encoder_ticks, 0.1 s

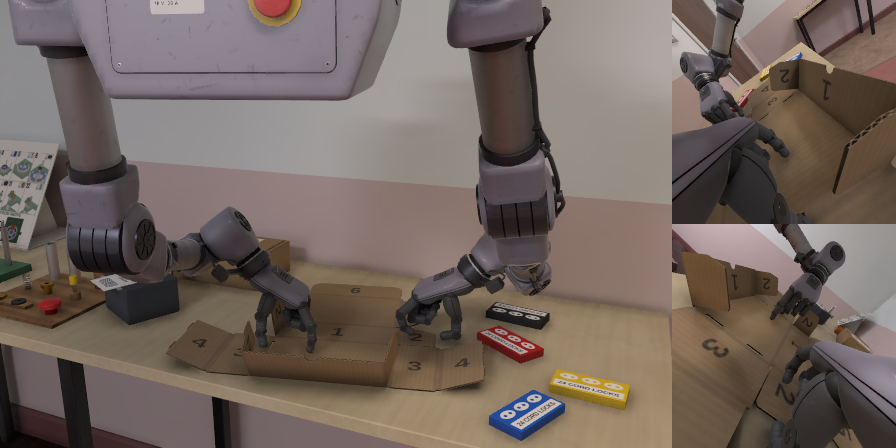R joints 23 10 35 -123 75 61, 464 -160 7, 0 14 -99, 0 99 14, 29, tips 16 17 108, 24 77 110, 5 44 74, -11 40 66, -27 38 59. L joints 4 1 69 -140 77 80, 382 80 17, 0 -1 -100, -1 100 -1, 50, tips 17 -2 124, 24 -89 125, 5 -44 68, -12 -42 60, -27 -39 54. Torso joints 587. Base. Camera -650 -213 533, 94 19 -27, 19 -98 -1
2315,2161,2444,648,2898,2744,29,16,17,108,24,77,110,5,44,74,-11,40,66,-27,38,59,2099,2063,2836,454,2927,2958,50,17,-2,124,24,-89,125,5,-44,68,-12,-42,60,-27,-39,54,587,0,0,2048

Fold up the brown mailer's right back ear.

2318,2161,2428,650,2890,2733,29,16,17,109,23,77,110,5,44,75,-11,40,66,-27,38,60,2097,2064,2816,455,2909,2942,34,16,-7,125,24,-85,126,5,-44,66,-12,-41,59,-27,-39,53,587,0,0,2048
